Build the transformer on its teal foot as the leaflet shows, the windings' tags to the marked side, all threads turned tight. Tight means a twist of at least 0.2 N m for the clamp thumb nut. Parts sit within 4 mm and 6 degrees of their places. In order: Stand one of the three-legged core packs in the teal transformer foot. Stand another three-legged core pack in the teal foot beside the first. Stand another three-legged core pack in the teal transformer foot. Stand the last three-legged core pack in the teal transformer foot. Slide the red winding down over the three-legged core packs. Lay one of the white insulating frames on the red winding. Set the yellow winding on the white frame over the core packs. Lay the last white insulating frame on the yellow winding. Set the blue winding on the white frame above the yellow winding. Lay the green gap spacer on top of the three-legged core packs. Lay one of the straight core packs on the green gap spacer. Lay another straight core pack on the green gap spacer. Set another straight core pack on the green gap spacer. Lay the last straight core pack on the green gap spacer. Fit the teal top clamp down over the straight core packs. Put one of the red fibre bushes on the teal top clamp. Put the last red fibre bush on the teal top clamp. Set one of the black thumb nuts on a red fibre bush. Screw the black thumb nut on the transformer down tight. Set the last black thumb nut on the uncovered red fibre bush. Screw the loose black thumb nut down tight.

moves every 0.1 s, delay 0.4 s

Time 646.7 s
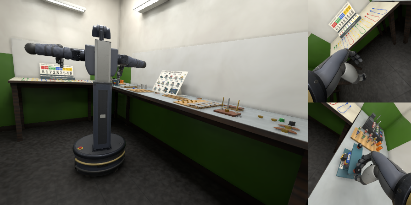C511 R374521764500600500437500578027t515525625i524567626m506568625r490539561l479539556e463468712 L234496668500600500554500416043t515482625i524425625m506424625r490460566l479461559e235464569

R500500500501458500500e482515511
R499500499500454500500r500501501
R499500499500450500500r500501501
R500500500500446500500r500501501
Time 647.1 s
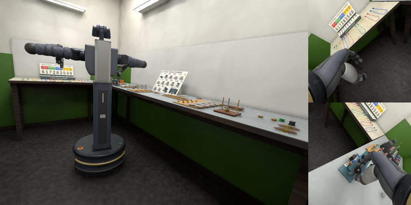C511 R374521765499600501403499524028t515525625i524568626m506568625r490539564l478539559e462469712 L234496668500600500554500416043t515482625i524425625m506424625r490460566l479461559e235464569

R500500500500444500500t500506500i500494500m500496501
R499500500500444500500r500500501
R500499500500456499500t500506500i500494500m500495500
R500499499501479499500t499502499i500498499m500498499
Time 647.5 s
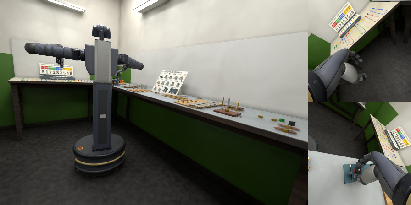C511 R374521765499600500408499460028t515525625i524568626m506568625r490540565l478539559e448475720 L234496668500600500554500416043t515482625i524425625m506424625r490460566l479461559e235464569

R500499500501507499500t499508498i499497499m500497499r500500499
R501500500501533499500t500514496i499495498m500496498r500500497l501500497e536499492
R501500500500549499500t500510497i499497499m500497499
R501499500500555500500t502510497i499496499r500500497
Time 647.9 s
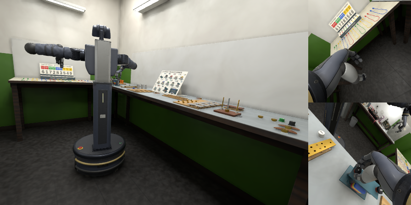C511 R374521765498600498447498415021t516528625i524563626m506564625r490540566l478539559e430474725 L234497668500600500554500416043t515482625i524425625m506424625r490460566l479461559e235464569

R500499500500555501500t503511497i499495499m499495498r500500497l500500498
R500499500500552501500t503512497i499494499r500500497l500500498e542493479
R500499500501549501500t503513497i499493498m500494498r500500497l500501498
R500499500501545500500t502511497i499494498m500496498r500500497l501501498
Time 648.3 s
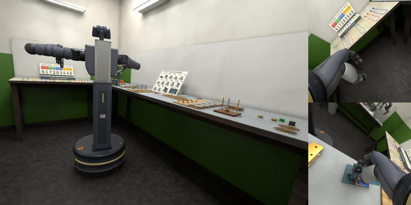C511 R374521765500600499408499462019t514530624i524563625m507564625r490540563l479540557e448475720 L234496668500600500554500416043t515482625i524425625m506424625r490460566l479461559e235464569

R500499500500542500500l500501498
R500499500500540500500t502513496i499493498m500495498r500501498l500501498
R500500500500540501500t502514496i499492498l500500498
R500499500500540501500r499501498l500501498
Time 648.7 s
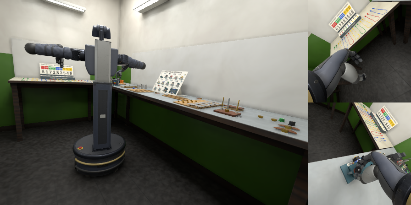C511 R374521765499600501405499533018t515530624i524564626m506563625r490540560l479540554e462472712 L234496668500600500554500416043t515482625i524425625m506424625r490460566l479461559e235464569

R500499500500544500500r499501499
R500499501500549500500m499494498
R500499501500553500500r500502499
R500499501500556500500
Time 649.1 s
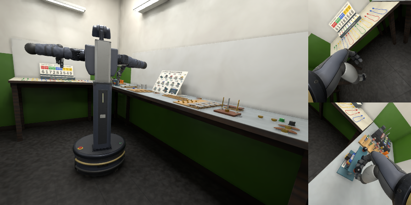C511 R374521765499600501439499579018t515530624i524563626m507563625r490541557l479541552e463471711 L234496668500600500554500416043t515482625i524425625m506424625r490460566l479461559e235464569

R500499502500557499500e451503522
R501499501500557499500
R501499501500545499500t501508498i499497499m500498499e460498513
R501500501500523499500t500501500i500501500m500501500
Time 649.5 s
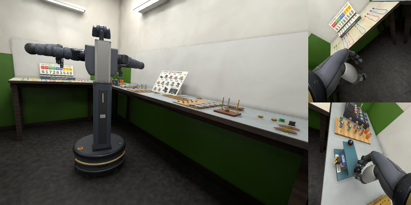C511 R374521765499600501521499598018t515530624i524563626m506562625r490543556l478542551e451473719 L234496668500600500554500416043t515482625i524425625m506424625r490460566l479461559e235464569

R501499501499495500500t501499500i500502500m500502500e504487500
R502500501499466500500t501498500i500504500m500503500
R501500500499449500500t501497500i500504500m500504500
R501501499499444500500i500504500
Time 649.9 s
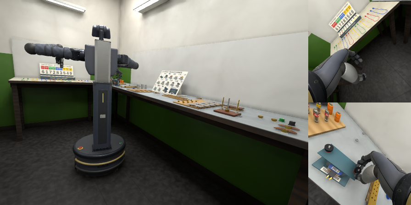C511 R374521765501600502565498576019t514528625i524563625m506562625r490543556l478542551e435473724 L234497668500600500554500416043t515482625i524425625m506424625r490460566l479461559e235464569

R501501499500444500500r500500501
R500501499500445500500t500500499m500501500r500499502l500499501
R500500500500448500500m500501500r500498506l501498505
R500500500500453501500r500499504l500498504e519494488
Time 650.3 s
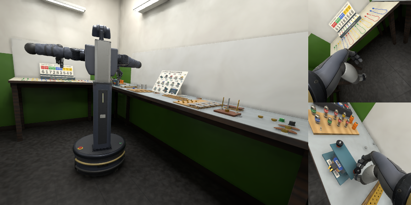C511 R374521765500600501509499600027t515525625i524567625m506566625r490543556l478542551e450470719 L234496668500600500554500416043t515482625i524425625m506424625r490460566l479461559e235464569

R500500501500457501500l500499506
R500499501500460501500r500498503l500499504
R500499501500461501500r500498504l501499504
R500499501500461501500l501500502
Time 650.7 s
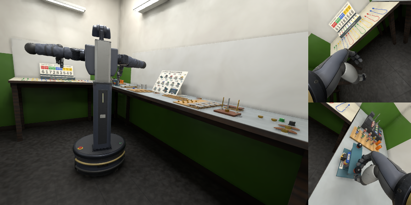C511 R374521764500600501439500579028t515525624i524568625m506567625r490541561l479540555e462469712 L234496668500600500554500416043t515482625i524425625m506424625r490460566l479461559e235464569

R500500501500458501500r500500502e483515510
R500500500500454500500r500501501
R500501499500451500500r500501501
R500500500500447500500
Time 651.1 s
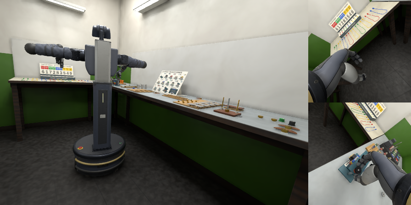C511 R374521765499600501403499525028t515525624i524568625m506567625r490539565l479539559e462470712 L234496668500600500554500416043t515482625i524425625m506424625r490460566l479461559e235464569

R500500500500445500500t500504501i500495500m501496501
R499500500500444500500
R499499500500454500500i500495500m500495500
R500499500500476499500t499503500i500495500m500496500
